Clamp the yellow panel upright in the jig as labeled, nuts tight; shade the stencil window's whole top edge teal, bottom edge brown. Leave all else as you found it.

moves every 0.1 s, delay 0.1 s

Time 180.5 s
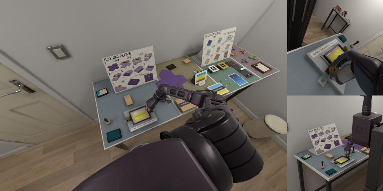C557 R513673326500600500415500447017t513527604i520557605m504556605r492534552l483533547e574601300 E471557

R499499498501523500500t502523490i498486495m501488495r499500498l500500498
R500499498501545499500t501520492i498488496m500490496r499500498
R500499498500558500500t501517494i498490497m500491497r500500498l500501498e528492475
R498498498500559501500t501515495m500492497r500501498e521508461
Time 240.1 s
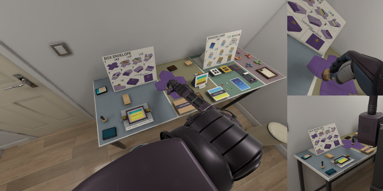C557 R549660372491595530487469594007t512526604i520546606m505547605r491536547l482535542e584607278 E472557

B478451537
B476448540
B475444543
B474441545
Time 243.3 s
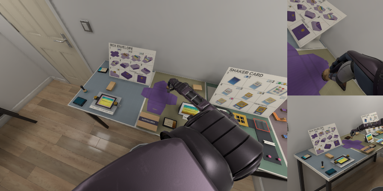C557 R553661376494596527495473596007t512526604i520546606m505547605r491536547l482535542e581607282 E471557

R532507537491519498500t502512497i498492497
R532507536491519498500t502513496m500495497
R527509530492516498500
R519510522494512498500
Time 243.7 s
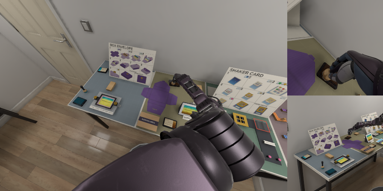C557 R567665391500599515520485597007t512527604i520546606m505547605r491536547l482535542e571606297 E471557

R510509512497507499500
R503508504
R500504499t501510497i498493497m500496498
Rt501508498m500497499
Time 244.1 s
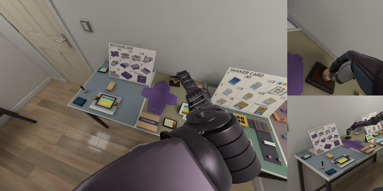C557 R572669397502600509531490595007t512527604i520546606m505547605r491536547l482535542e562603307 E471557

R499500498t501509498
Ri499494498
hold
hold
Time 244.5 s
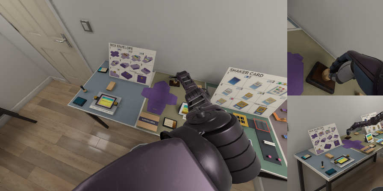C557 R572669397503599510531490595007t512526604i520546606m505547605r491536547l482535542e561603307 E471557

R499497499t502512496i498493497m499496498
R498492497500499500500t502513496
R490483488500493500500t502511496
R480477476501487500500t502509497i498494498m500497499
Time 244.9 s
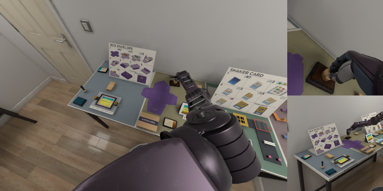C557 R572668396503600510531490595007t512527604i521546606m505547605r491536547l482535542e563603306 E471557

R472479466501484500500
R467485462501483500500t502511497i498493498
R464492460501483501500t502512497i498491497m500495498
R461496458501483501500t502512496
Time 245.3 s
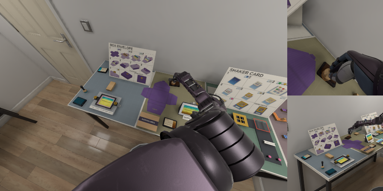C557 R563661386501599511512489599007t513527604i520547606m505547605r491536547l482535542e576604294 E471557

R461498456500483501500e521495476
R461497457500483500500
R462497457501483500500
R462497458501483501500
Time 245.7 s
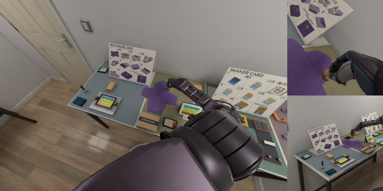C557 R548659370499599512490488599006t513527604i521546606m505547605r491536547l482535542e584603284 E471557

R461497457500483501500
R462497459500484501500
R462498459501484500500
R463498459501484500500
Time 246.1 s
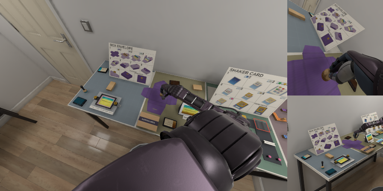C557 R533658353495599513468486594006t513527604i521546606m505547605r491536547l482535542e587603277 E471557

R463497459501483500500
R463497459500483501500
R462497459500483501500
R462497458500484501500
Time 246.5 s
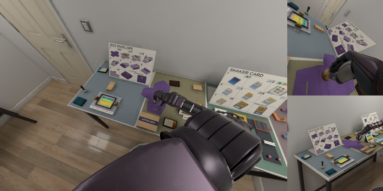C557 R519657337492599513448485584006t513527604i521546606m505547605r491536547l482535542e588604273 E471557

R462497459501484500500
R464497461501484500500
R476498475
R490499490500496501500
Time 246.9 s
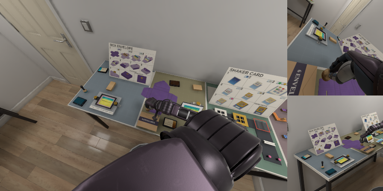C557 R505656321490599512431484571006t513527604i521546606m505547605r491536547l482535542e585608271 E471557

hold
hold
R499500500
B501502499
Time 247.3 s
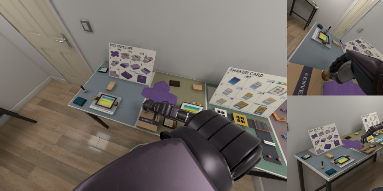C557 R502656319488599512429483568006t513527604i521546606m505547605r491536547l482535542e585608270 E471557

B503506495
B506513490
B510520484
R497500500 B514527479
